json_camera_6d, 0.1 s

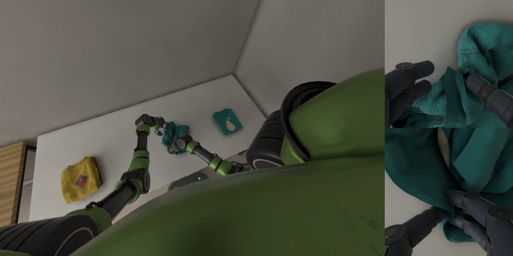R -135 156 946, -13 21 97, 88 -42 21, 0, tips 0 -6 146, 12 6 148, -12 5 146. L -220 20 975, 8 46 89, 71 -65 28, 34, tips 0 26 146, 12 -25 147, -12 -25 146. Base. Camera 964, 0 -43 -90
{"right": {"position": [-0.135, 0.156, 0.946], "rotation": [-0.453, -0.882, 0.131, 0.883, -0.422, 0.207], "gripper": 0.000, "thumb": [0.000, -0.006, 0.146], "index": [0.012, 0.006, 0.148], "middle": [-0.012, 0.005, 0.146]}, "left": {"position": [-0.220, 0.020, 0.975], "rotation": [-0.704, -0.603, 0.375, 0.706, -0.653, 0.275], "gripper": 0.034, "thumb": [0.000, 0.026, 0.146], "index": [0.012, -0.025, 0.147], "middle": [-0.012, -0.025, 0.146]}, "base": [0.000, 0.000, 0.000]}

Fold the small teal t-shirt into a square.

{"right": {"position": [-0.134, 0.156, 0.946], "rotation": [-0.452, -0.882, 0.132, 0.883, -0.422, 0.207], "gripper": 0.000, "thumb": [0.000, 0.022, 0.129], "index": [0.012, -0.018, 0.135], "middle": [-0.012, -0.015, 0.135]}, "left": {"position": [-0.222, 0.017, 0.974], "rotation": [-0.696, -0.616, 0.369, 0.715, -0.642, 0.277], "gripper": 0.034, "thumb": [0.000, 0.026, 0.146], "index": [0.012, -0.025, 0.146], "middle": [-0.012, -0.025, 0.146]}, "base": [0.000, 0.000, 0.000]}
